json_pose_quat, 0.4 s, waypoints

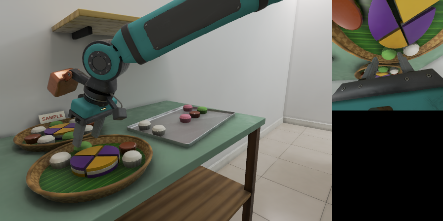R 653 533 51, 40 23 -89, -50 87 0, 54. Camera 144 638 241, 78 -57 -25, -60 -80 -4
{"arm": {"position": [0.653, 0.533, 0.051], "rotation": [0.228, -0.251, 0.939, 0.060], "gripper": 0.054}}

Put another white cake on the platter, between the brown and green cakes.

{"arm": {"position": [0.678, 0.377, 0.073], "rotation": [0.227, -0.157, 0.960, 0.039], "gripper": 0.059}}
